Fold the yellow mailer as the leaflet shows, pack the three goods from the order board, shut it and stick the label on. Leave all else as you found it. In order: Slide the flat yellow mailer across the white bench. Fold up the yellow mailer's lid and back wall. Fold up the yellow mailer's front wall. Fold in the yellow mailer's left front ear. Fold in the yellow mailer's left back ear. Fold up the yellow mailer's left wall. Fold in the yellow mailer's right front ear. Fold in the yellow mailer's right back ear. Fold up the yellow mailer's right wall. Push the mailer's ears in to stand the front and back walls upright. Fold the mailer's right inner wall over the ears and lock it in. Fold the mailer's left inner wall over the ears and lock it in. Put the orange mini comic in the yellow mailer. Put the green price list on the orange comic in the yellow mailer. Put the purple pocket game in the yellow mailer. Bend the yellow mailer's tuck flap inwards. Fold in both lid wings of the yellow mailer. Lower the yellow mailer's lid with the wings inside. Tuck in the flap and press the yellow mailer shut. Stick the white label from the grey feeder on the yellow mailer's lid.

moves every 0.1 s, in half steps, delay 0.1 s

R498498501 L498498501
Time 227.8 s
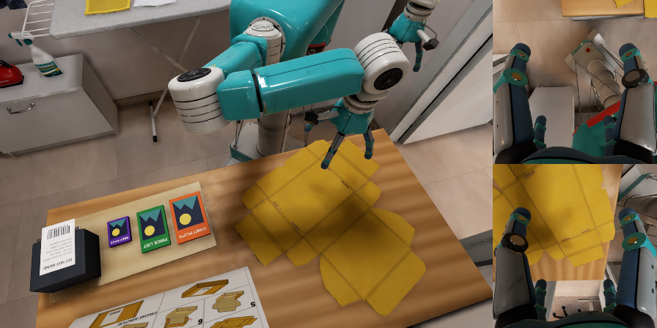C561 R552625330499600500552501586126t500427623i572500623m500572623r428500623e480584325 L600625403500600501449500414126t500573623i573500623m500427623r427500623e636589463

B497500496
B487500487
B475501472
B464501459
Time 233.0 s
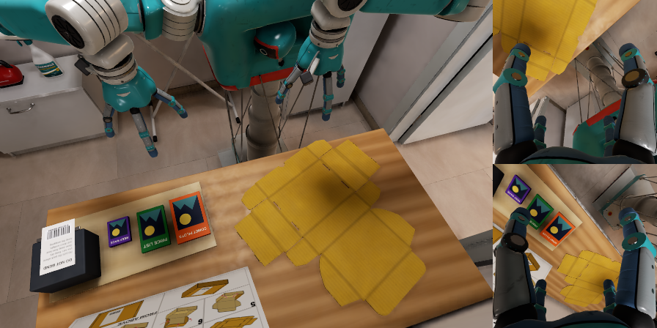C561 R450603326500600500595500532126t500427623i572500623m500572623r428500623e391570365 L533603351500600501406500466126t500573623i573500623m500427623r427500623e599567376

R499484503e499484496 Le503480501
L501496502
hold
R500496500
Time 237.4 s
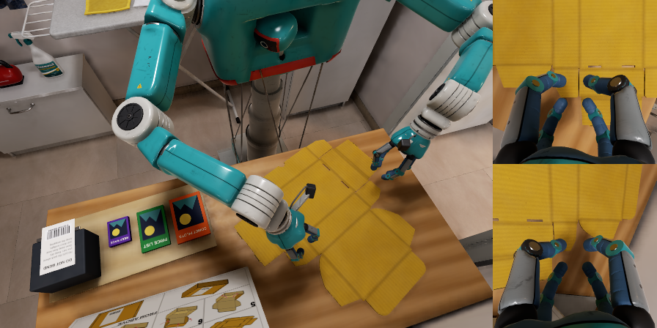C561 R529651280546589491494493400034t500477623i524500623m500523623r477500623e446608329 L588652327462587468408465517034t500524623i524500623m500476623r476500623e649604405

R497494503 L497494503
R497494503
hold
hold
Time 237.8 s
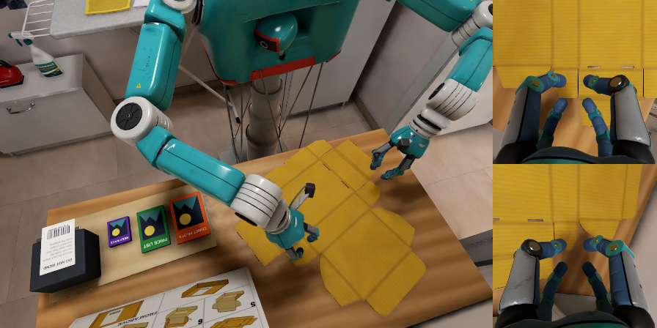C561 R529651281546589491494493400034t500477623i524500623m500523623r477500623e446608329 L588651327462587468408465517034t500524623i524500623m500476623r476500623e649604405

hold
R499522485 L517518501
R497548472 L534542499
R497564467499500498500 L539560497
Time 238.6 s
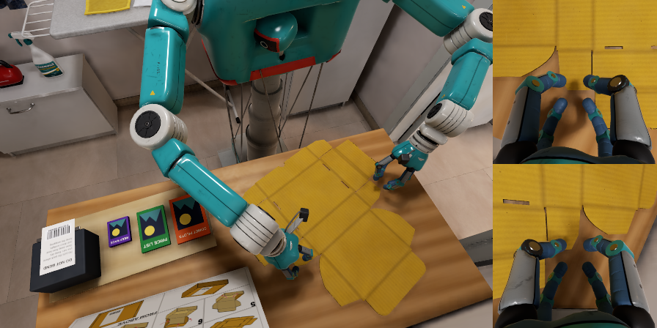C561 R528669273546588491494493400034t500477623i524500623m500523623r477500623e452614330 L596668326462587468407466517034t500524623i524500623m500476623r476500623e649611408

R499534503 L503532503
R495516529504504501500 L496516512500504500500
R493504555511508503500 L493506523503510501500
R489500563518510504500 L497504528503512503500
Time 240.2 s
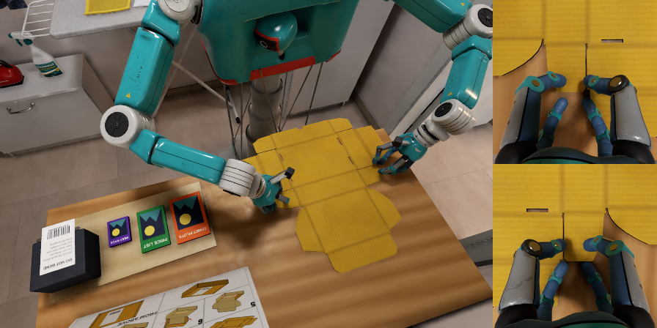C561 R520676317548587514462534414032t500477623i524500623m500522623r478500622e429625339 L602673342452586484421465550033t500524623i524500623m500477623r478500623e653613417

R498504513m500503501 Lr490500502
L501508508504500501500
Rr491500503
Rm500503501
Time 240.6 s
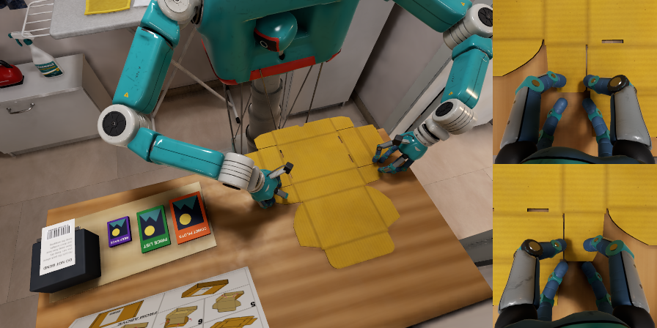C561 R519676320548587514461535415033t500477623i524500623m500523623r478500623e427625341 L602673343452586485422465551034t500524623i524500623m500476623r476500623e653613417

R499502503502504499500t500496500i504500500m500507502r487500503 L499504511r491500503
R499488496515516495500t500494500i506500500m500511501r483500502 L482480529501498504500
R499472490528528490500m500512501r482500502 L463454548499498509500
R498462482533534487500r486500501 L445448563496498512500m500501500r498500500
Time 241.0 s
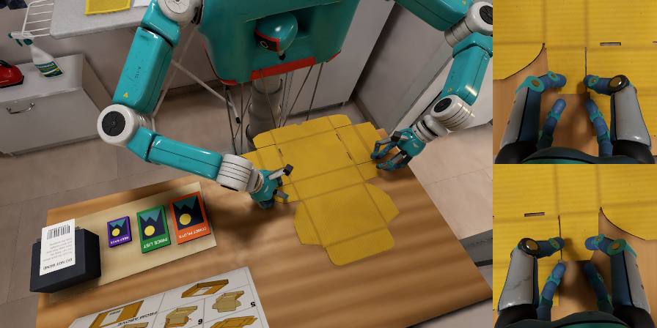C561 R519674319551585516456542421043t500472623i527500623m500529624r469500624e426625341 L599670346451586485422463550039t500524623i524500623m500472625r470500625e654612419

R500460475533536485500m500501500r501500499 L436460572497498511500m500504499r506500498
R504466469535536484500m500497500r508500499 L434474579497498511500m500505498r507500498
R508472466535536484500 L433482577497498511500
R508476466535536486500m500497499r506500499 L432490580497498511500r503500499
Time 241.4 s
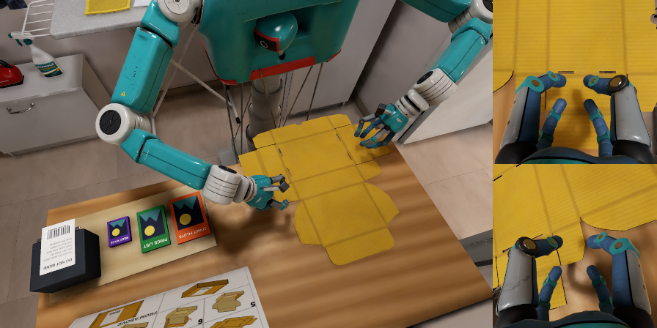C561 R520667314565573521444564448048t500471623i529500623m500532624r466500624e425626342 L586663361444581482424459550036t500524623i524500623m500475624r474500624e659610428

R507480464533534487500 L432496580496498512500e506508532
R508484461533534485500 L432502580496498512500
R510486461533536485500 L434508579497498511500
R509490459533536487500 L440526573497498511500
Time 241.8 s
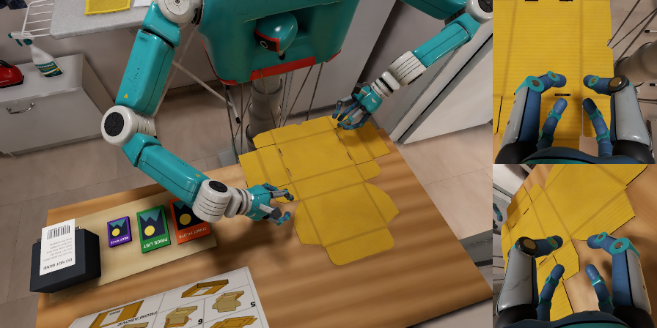C561 R522663305577560519442580482046t500471623i529500623m500530623r470500623e426629343 L572663378439576479426454550035t500524623i524500623m500476623r476500623e660612435

R509492459533534487500 L449540561497498509500
R512496460533536487500 L468540538498498507500
R510498461533536487500 L488532515
R510502461535536484500 L499528503
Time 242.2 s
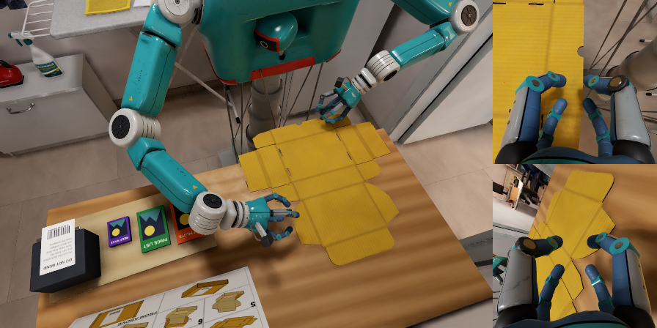C561 R525662296587549511450585518046t500471623i529500623m500530623r470500623e429632344 L563671389435572477428451549035t500524623i524500623m500476623r476500623e657622441

R510504461533536485500 L500522500
R511512465533536487500 L501514502
R509516470532532487500 Lm500499501
R505512484520520491500
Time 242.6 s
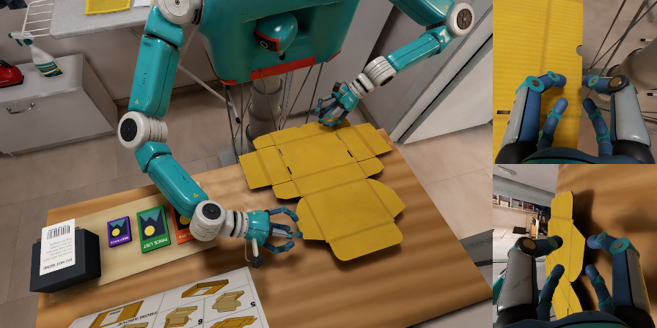C561 R527664288593538498468581550046t500471623i529500623m500530623r470500623e432636345 L563676389434572477428451550033t500524623i524500623m500477623r476500623e656625443

L500498500
hold
hold
Lm500498501
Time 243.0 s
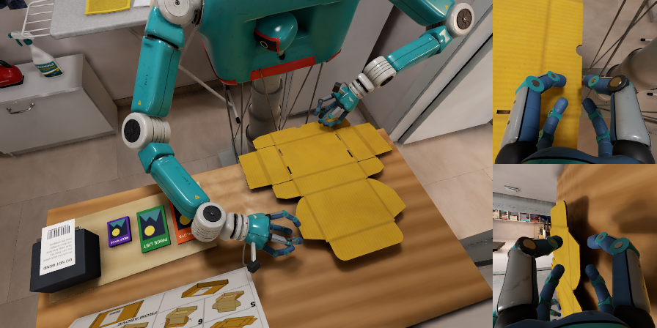C561 R528665286593536495473578556046t500471623i529500623m500530623r470500623e434637346 L563676389435572477428451549033t500524623i524500623m500477623r476500623e656625443

hold
L500498500
L502498499m500497501
hold
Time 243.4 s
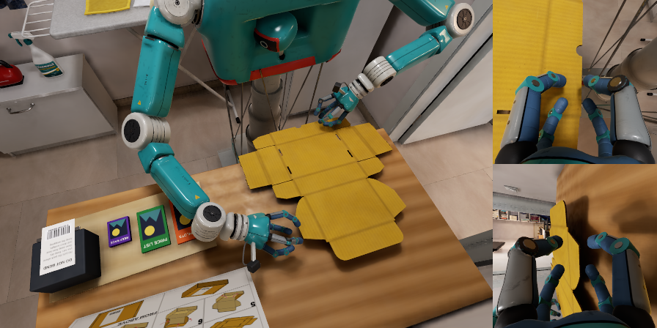C561 R528665287593536495473578556046t500471623i529500623m500530623r470500623e434637346 L563676389435572477428451549033t500524623i524500623m500477623r476500623e656625443

hold
hold
R515516493509496497500t500501500i499500500m500499500r501500500
R530530490519492494500
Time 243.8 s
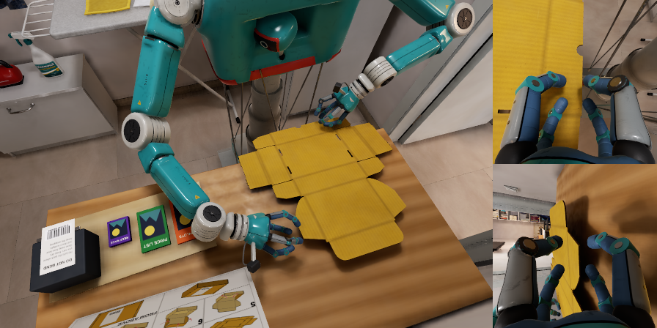C561 R528666286593536495473578556046t500471623i529500623m500530623r470500623e434637346 L563676389435572477428451549033t500524623i524500623m500477623r476500623e656625443

R549522496515494493500 Lm500497500
R560504503506498492500
R565498506501500491500
R565496504499500492500
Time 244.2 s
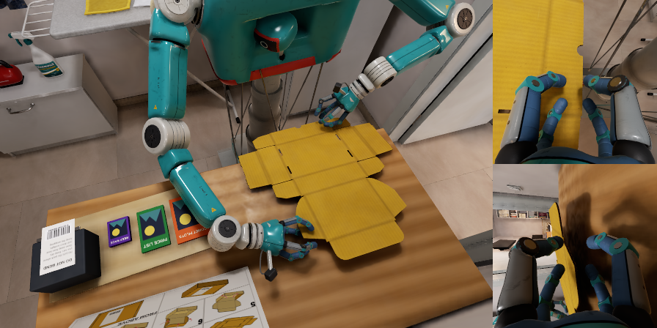C561 R539670286595530502475574562044t500472623i529500623m500529623r471500623e447638344 L563676388435572477428451549034t500524623i524500623m500476623r476500623e656625443

R558496502500500494500
R545496502500500494500
R524496502501500496500
Lm500498501
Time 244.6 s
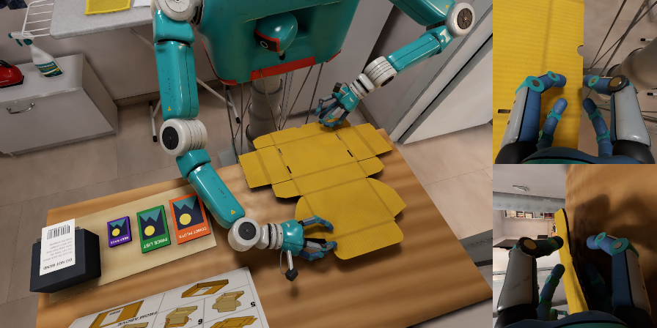C561 R550670286597525502479575562044t500472623i529500623m500529623r471500623e458638343 L563676388435572477428451549035t500524623i524500623m500476623r476500623e656625443

hold
Rt500505500i496500500m500497500r504500500
Ri495500500m500496500r505500500
Rt500506500i495500500m500496500r505500500
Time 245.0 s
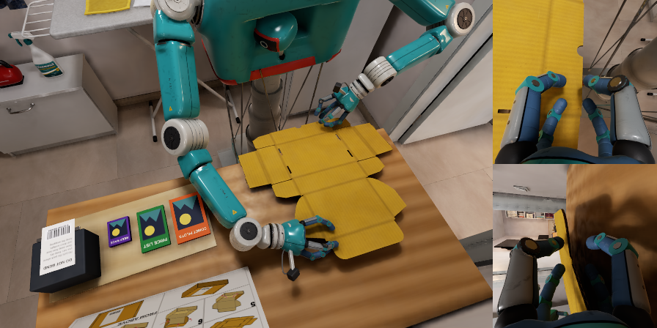C561 R551670286597525502479575563040t500474623i527500623m500528623r473500623e459638343 L563676389435572477428451549035t500524623i524500623m500475623r476500623e656625443

Rt500506500i495500500m500496500r505500500 Lm500499501
Rt500505500i495500500m500496500r505500500
Rt500506500i495500500m500496501r505500500
Rt500506500i494500500m500496501r505500500
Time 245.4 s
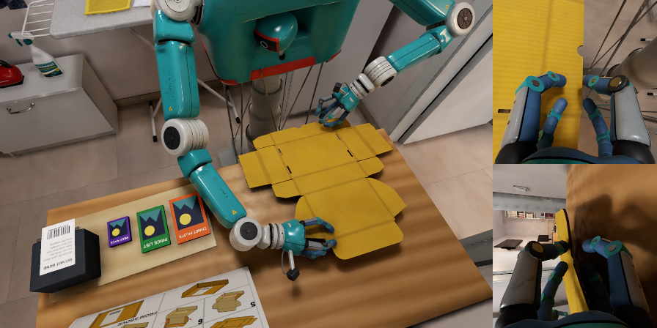C561 R551670286597525502479575563029t500481623i521500623m500523623r478500623e459638343 L563676388435572477428451549035t500524623i524500623m500476624r476500623e656625443

Rt500506500i494500500m500495500r505500500 Lm500499500
Rt500506500i494500500m500494500r505500500
Rt500506500i494500500m500494500r506500500
Rt500501500i494500500m500497500r506500500
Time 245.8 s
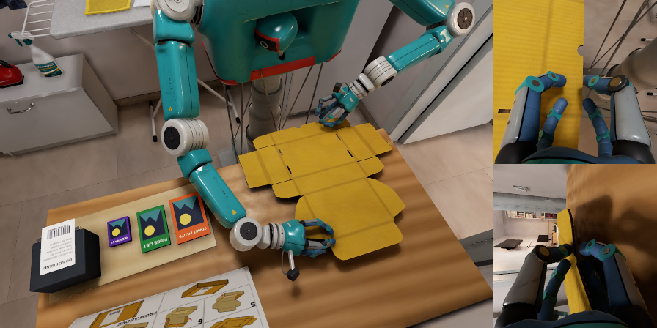C561 R551670286597525502479575563017t500487624i515500624m500518624r484500623e459638343 L563676388435572477428451549034t500524623i524500623m500476623r476500623e656625443

Ri494500499m500501499r506500499
Rt500499499i494500499r506500499
R501498502i494500500r506500500
Rt500506498i493500497m500493498r506500497
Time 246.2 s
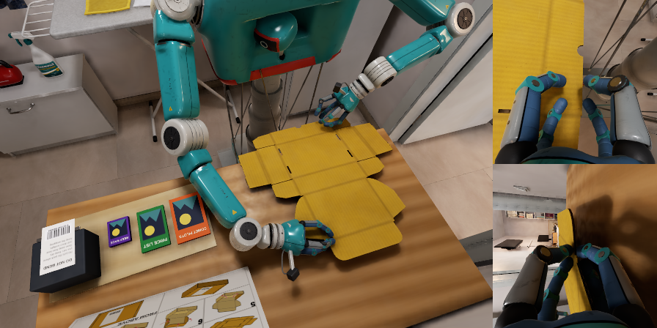C561 R551670286597525502479575563016t500488623i510500624m500517623r489500623e459638343 L563676388435572477428451549034t500524623i524500623m500476623r476500623e656625443

Rt500514493i482500488m500481491r517500489
Rt500520487i472500477m500472482r527500478
Rt500519486i470500474m500476483r529500475
Rt500517487i471500475m500479485r529500476 L497494497
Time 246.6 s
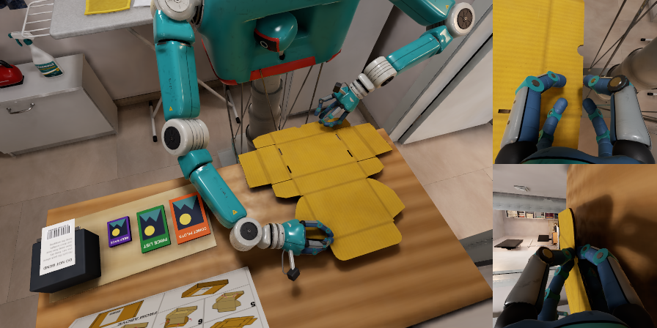C561 R551670287597525502479575563003t500493621i508500623m500509620r491500623e459638343 L563676388435572477428451549034t500524623i524500623m500476623r476500623e656625443

Rt500517488i472500477r528500478 L490468478
Rm500480486 L480442454
Rr528500477 L470442430
L464456417m500501500
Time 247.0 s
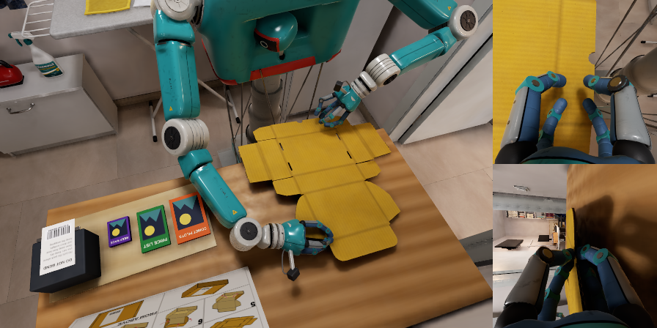C561 R551670287597525502479575563002t500493621i507500623m500508620r492500622e459638343 L560668382435572477428451550035t500524623i524500623m500475623r476500623e656624437

L462472412m500501500
L461484410e461502414
L464504413
R499496503497500499500i473499477m500481487r528499476 L468520422
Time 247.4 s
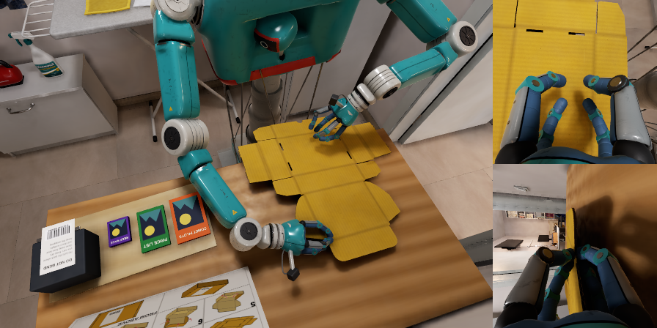C561 R551670286597525502479575563002t500493621i507500623m500508620r492500622e459638343 L552663363434572477429450550034t500524623i524500623m500476623r476500623e648625418

R497494503491500497500i472499477r528499476 L480534454
R497492505485500494500i472499477r528499476 L493540485
R498490507481500494500i472498477r528498477 L499540503
R498490507482500491500i472498477r527498478 L499534504
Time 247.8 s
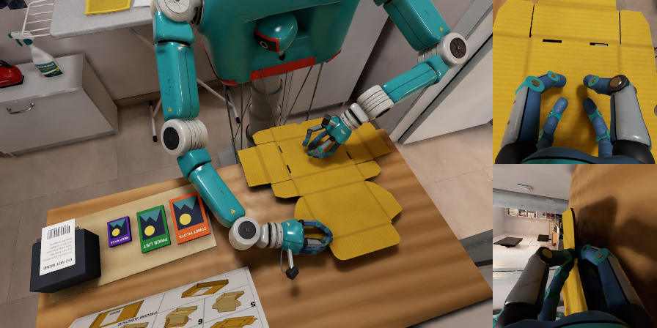C561 R550669287598522501482580557002t500494621i508500623m500509620r491500622e458639344 L549671354434572477429450550033t500524623i524500623m500478623r476500623e641628410

R499492504488500496500i472498477r527498478 L499522504
Ri472498477r528498477 L501516504m500496501
Ri472498477r528498477 Lm500495502r496500502
Ri472498477r527498478 Lm500494502r494500503
R499492503498500501500i472498477r527498478 Lm500493503
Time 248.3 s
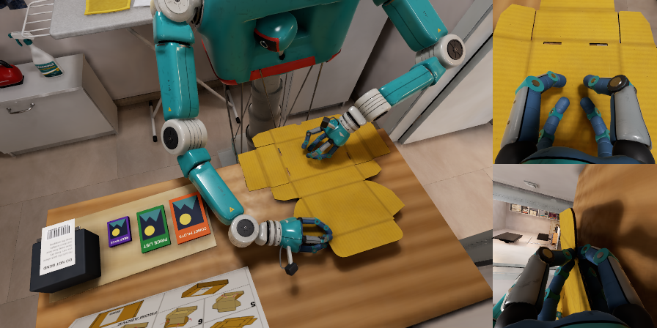C561 R550668288598518500484585551003t500493621i508500623m500509620r492500622e458641346 L548673354434571477429451550030t500524623i524500623m500480621r480500621e641630411

R493466517487502500500i472498477r527498478 Lm500492503r492500504
R486436532477506499500i472498477r528498477 Lm500491503
R480422547472506499500i472498477r528498477 Lm500490503r491500504
R480418559470504498500i472497477m500479485r527498477 Lm500489504r490500504
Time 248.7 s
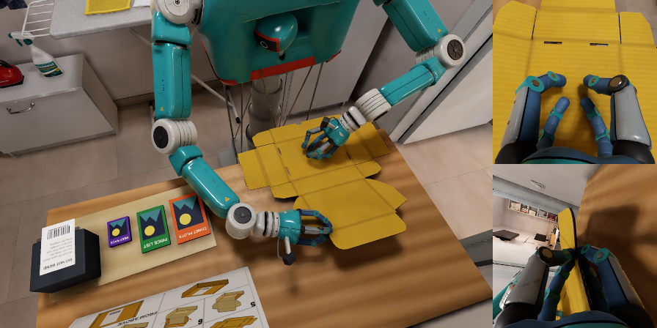C561 R548659291598516495487590541004t500493621i508500623m500510621r492500622e450643347 L548673354434572477429450550030t500524623i524500623m500481621r480500621e641630411

R481422570469500496500i471497476m500478484r527497478 Lm500488504r489500504
R481430582467498490500i471497476m500477483r526497478e439514533 Lm500487504r488500504
R477438594463494483500i471497476r525497479 Lm500486504r487500505
R473450608456488475500i470497475r525497479 Lm500485504r487500505
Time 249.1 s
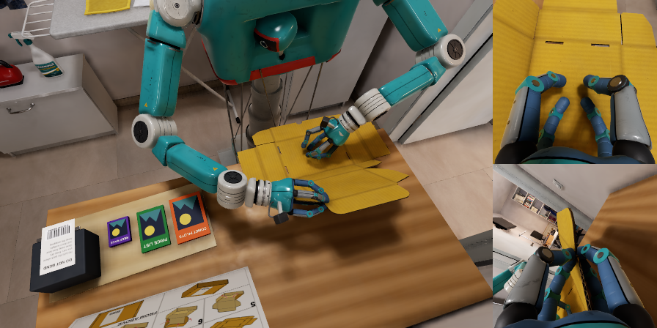C561 R543642304599507491495599515005t500493621i508500623m500511622r493500621e435645352 L548673354434572478429450550030t500524623i524500623m500480622r480500622e641630411

R469466616451482472500i471497475r524497480 Lm500485504r486500505
R468484618448478471500i471497476r524497481 Lm500485504
R467502615448476471500i471497476r524497481 Lm500484504r485500504
R467518604449478475500i472500477m500475481r524500480
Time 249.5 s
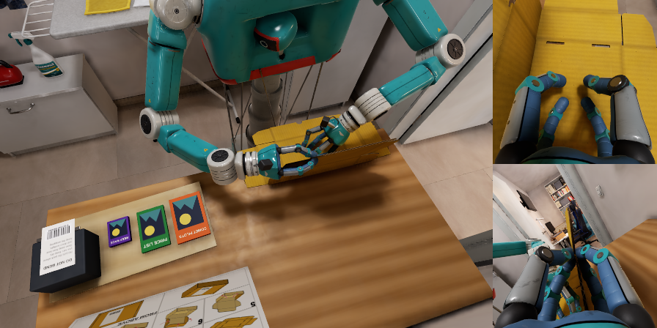C561 R537633326598483506518595475005t500492622i507500622m500511621r494500621e433656369 L548672354434571477429450550031t500524623i524500623m500479623r479500623e641630411

R470530588455480479500 Lm500483504r484500504
R477534569463488485500
R482530548474494492500 Lm500482503r483500504
R490526520494498500500 Lr482500504
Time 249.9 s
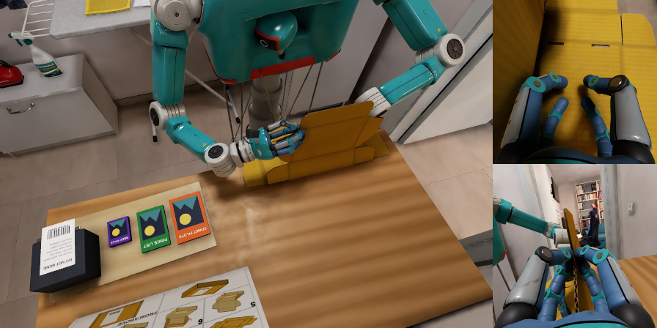C561 R532634344593473523535577447006t500491622i506500622m500511621r494500621e435663382 L548672355434571476429451551032t500524623i520500623m500478623r479500623e641630411

R500518487511500507500 Li505500501m500482503
R511508450523510513500 Lr481500504
R519502420531518517500 Li506500501
R527504398533520516500 Li503500500m500482504r480500504
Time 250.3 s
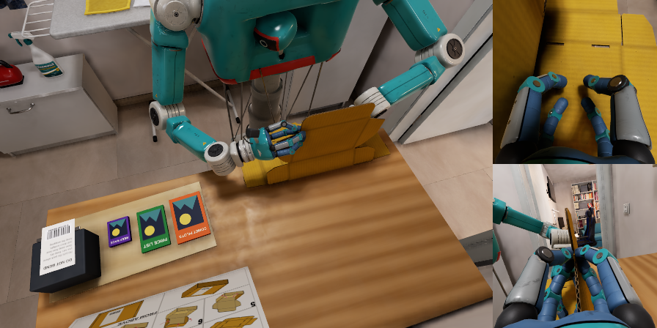C561 R534634340595475517530581450004t500492622i507500622m500510621r494500621e434663383 L548672354434571476429451550033t500524623i523500623m500477623r479500623e641630411

R532512388533516516500 Li500500499
R535530383537512517500m500477483r525500480 Li499500500m500482504r480500504
R536544387542508520500 Li499500500
R534556400547504520500 L504518501501500497500
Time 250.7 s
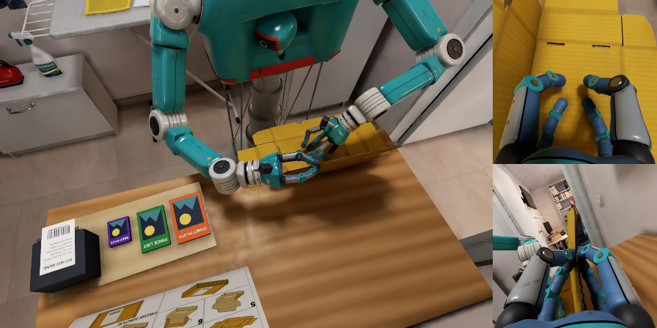C561 R540635316598482502517594470002t500494621i508500623m500509620r493500621e439658369 L548672354434571477429450550034t500524623i525500623m500477623r478500623e641630411

R527554423542502518500 Lm500482504r480500504
R518534460525502511500t500515489i471500476
Lr480500503
R506506500
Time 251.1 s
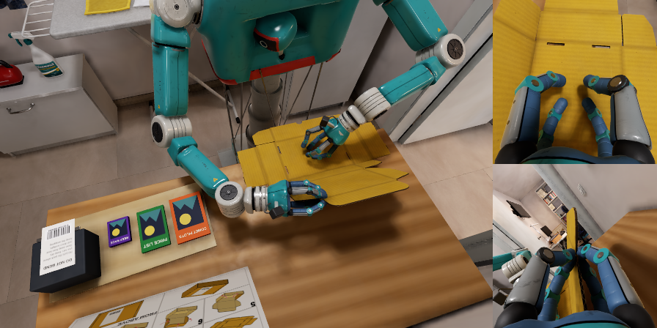C561 R544643303600490499510599495002t500494621i508500623m500509620r493500621e444653359 L548672354434572477429451550034t500524623i524500623m500477623r477500623e641630411

Lr479500503
L506518500m500482503
R508504497 L508518497 B498500500
R510504492 L509518495 B496500499
R511504488 L511518490r480500504 B494500499
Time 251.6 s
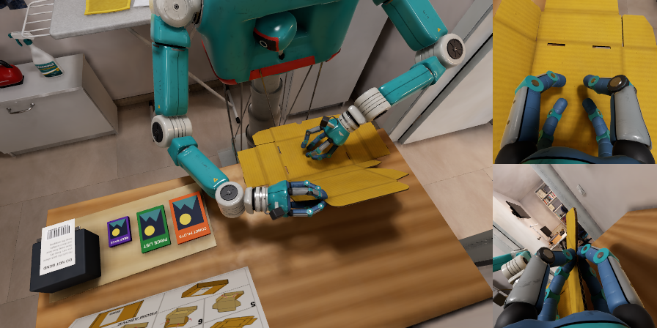C561 R544644303600491499509599495002t500494621i508500623m500509620r493500621e444652359 L548672354434572477429451550034t500524623i524500623m500476623r476500623e641629411

R512504485t500515490i471501475r526501479 L512520485 B491500498
R513504481 L515520482 B489500498
R514502478 L514520480 B488500497
R514504474 L515520476 B486500496
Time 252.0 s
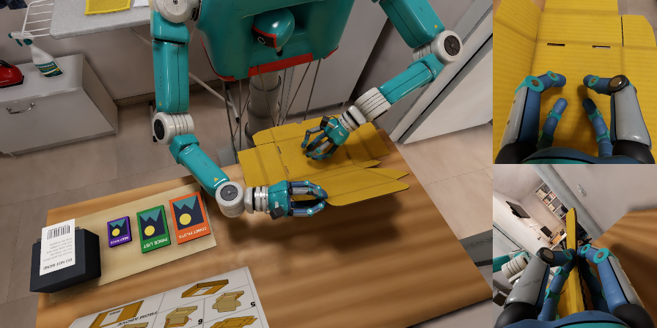C561 R544644303600491499509599495002t500494621i508500623m500509620r493500621e446651360 L548672354434571477429451550035t500524623i524500623m500476623r476500623e639629413

R514504472 L516520473 B485500496
R514502472t500514490i470501475m501478484r526501480 L516520473m500483504 B485500496
R513504470i470501475r526501480 L516520473 B485500496
R513504468i470501474r526501479 L516520473 B485500497
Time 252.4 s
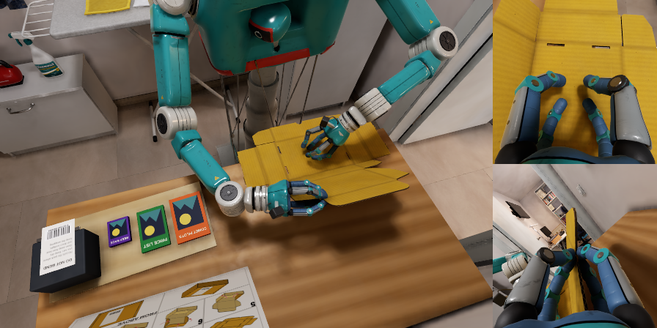C561 R544644303600491498509599494002t500494621i508500623m500509620r493500621e448648363 L548672354434572478429450551035t500524623i524500623m500476623r476500623e636627416

R511502471i470501474m501478484r526501479 L515522476499498498500 B485500497
R512502473i470501474m501478484r526501479 L514522478m500484503r481500504 B486499497
R511504475497502503500i470501474m501478484r526501479 L513522483 B488499498
R508504480i470501474m501478484r526501479 L512522485 B491499498
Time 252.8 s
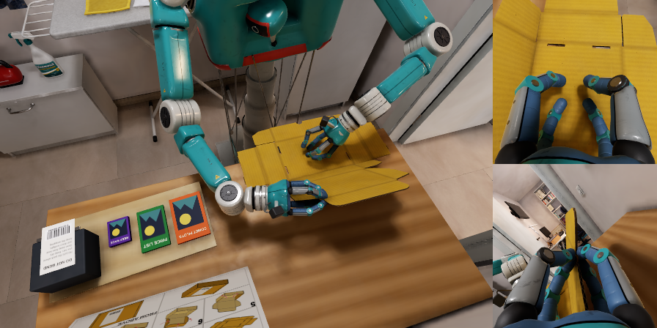C561 R544644304600491498509599494002t500494621i508500623m500509620r493500621e451644365 L548672354434571477429451551035t500524623i524500623m500475624r476500623e633627419

R508504485i470501474m501478484r526502479 L509522490504498499500m500485503 B493499497
R504504488i470502474m501478484r526502479 L509522495r481500504 B495499498
R503502495i470502474m501478484r527502479
Ri470502473m501478484r527502479
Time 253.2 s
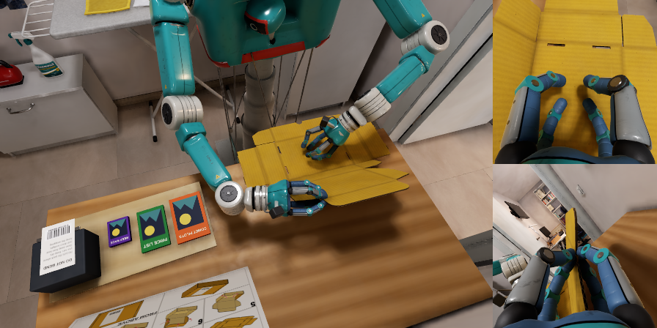C561 R544644304600491498509599494002t500494621i508500623m500509620r493500621e453641366 L548672354434571477429451550035t500524623i524500623m500475624r476500623e631626421

R501504497i470502473m501478484r527502479 Lr482500504
R501504497t500514491i470502473m501478484r527502479 L506522504m500486503
R501502497496500501500i470502473m501478484r527502479
Ri469502473m501478484r527502479
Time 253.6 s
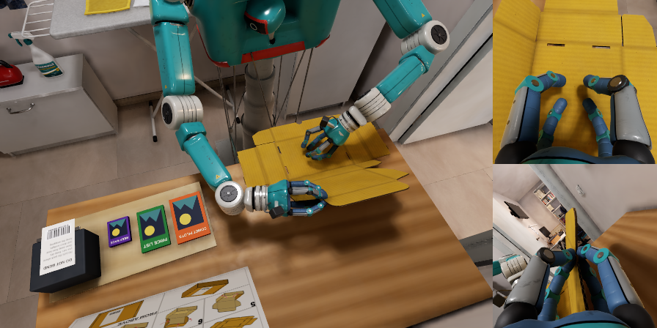C561 R544644303600491498509599494002t500494621i508500622m500509620r493500621e453641366 L548672354434572477429451551035t500524623i524500623m500475624r476500623e631626420

R502502499499502503500i469502473r527502479
R502502499i469502473r527502479 Lm500486502
Ri469502472m501478484r527502478
Ri469502472m501478484r527502478 Lm500487502
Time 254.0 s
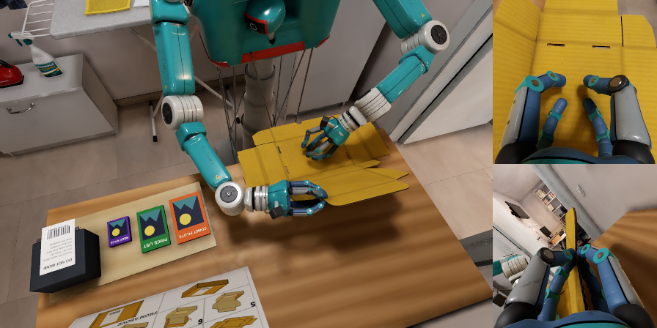C561 R544644303600491498509599495002t500494621i508500622m500509620r493500621e454641366 L548672354434571477429451550035t500524623i524500623m500475624r476500623e631626421

R502500499500500500500t500512492i471502476m501480486r525502481 L502500499500500500500 B500500500
R499502498503500501500t500506497i485501491m500491495r512501493 L500506506r483500504
R497504499501504504500t500499500i501500500m500501500r499500500 L499520517500502500500m500490502
R496506501501504504500t500498500i502500500m500502500r498500500 L501526521m500493502r487500502
